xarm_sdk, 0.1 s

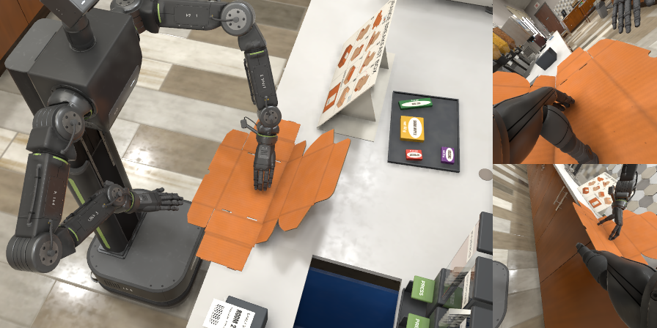R 222 -164 871, 3 3 -100, 73 68 4, 24, tips 47 87 62, 22 118 84, 3 129 86, -15 123 81, -33 103 71. L 503 37 902, 1 -3 -100, -13 99 -3, 81, tips 13 11 103, 18 -89 104, 3 -90 104, -11 -90 102, -24 -88 86. Base. Camera 789 -849 2323, -20 53 -83, 95 30 -3
right.set_servo_cartesian([222.3, -164.0, 871.2, 177.4, 0.1, 133.1])
right.set_gripper_position(249)
right.move_thumb(46.5, 87.3, 62.4)
right.move_index(22.0, 118.4, 84.2)
right.move_middle(3.4, 128.5, 85.5)
right.move_ring(-14.9, 122.5, 81.3)
right.move_little(-33.2, 102.9, 71.4)
left.set_servo_cartesian([503.1, 36.8, 902.2, -178.3, 0.1, -172.3])
left.set_gripper_position(850)
left.move_thumb(12.5, 11.3, 102.8)
left.move_index(17.7, -89.3, 104.2)
left.move_middle(3.1, -90.2, 104.4)
left.move_ring(-10.7, -89.8, 102.4)
left.move_little(-23.7, -87.9, 85.7)
base.move(0.0, 0.0, 0.0)

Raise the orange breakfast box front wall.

right.set_servo_cartesian([233.1, -112.9, 835.7, 167.7, -0.2, 135.4])
right.set_gripper_position(246)
right.move_index(22.6, 119.4, 82.7)
right.move_middle(3.4, 129.3, 85.1)
right.move_ring(-15.0, 123.7, 80.4)
right.move_little(-33.2, 102.7, 71.7)
left.set_servo_cartesian([503.2, 37.3, 895.7, -178.7, -0.1, -172.2])
left.move_thumb(12.2, 10.0, 103.1)
left.move_index(17.7, -89.0, 104.3)
left.move_middle(3.8, -89.4, 105.5)
left.move_ring(-10.7, -90.0, 102.3)
